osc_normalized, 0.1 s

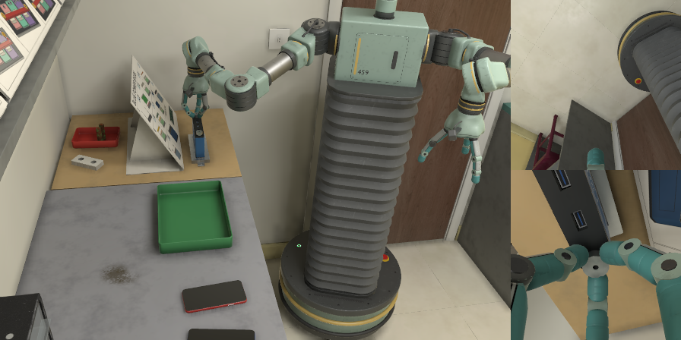R 148 -614 114, 1 -2 -100, -49 -87 1, 15, tips 0 -15 146, 14 4 146, -14 10 146. L 534 198 258, 0 0 -100, 0 -100 0, 142, tips 0 82 147, 71 -41 147, -71 -41 147. Base. Camera 1713 -146 929, -83 -13 -54, -18 98 3

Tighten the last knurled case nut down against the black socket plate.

[0.000, 0.000, 0.000, 0.000, 0.000, 0.000, 0.99, 0.000, 0.000, 0.000, 0.000, 0.000, 0.000, 0.000, 0.000, 0.000, 0.000, 0.000, 0.000, 0.000, 0.000, 0.000, -1.00, 0.000, 0.000, 0.000, 0.000, 0.000, 0.000, 0.000, 0.000, 0.000, 0.000, 0.000, 0.000]
